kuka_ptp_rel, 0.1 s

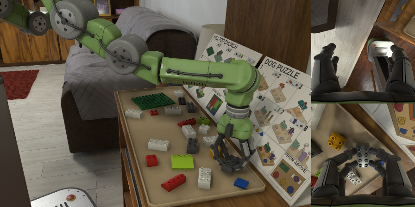R joints 50 28 19 42 145 108 166, 421 -610 35, 0 0 -100, 32 -95 0, 25, tips 18 -21 146, 18 21 146, -18 21 146, -18 -21 146. L joints 22 -40 87 67 64 -153 132, 392 319 190, 0 0 -100, 0 -100 0, 126, tips 18 74 147, 18 -74 147, -18 -74 147, -18 74 147. Torso joints 738. Base. Camera -147 -1058 523, 52 75 -41, 83 -56 0

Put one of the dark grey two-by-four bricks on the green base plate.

R: PTP_REL {A1 -0.21, A2 -1.38, A3 1.94, A4 1.20, A5 -1.26, A6 2.40, A7 -2.06}
R: GRIP(10.7)
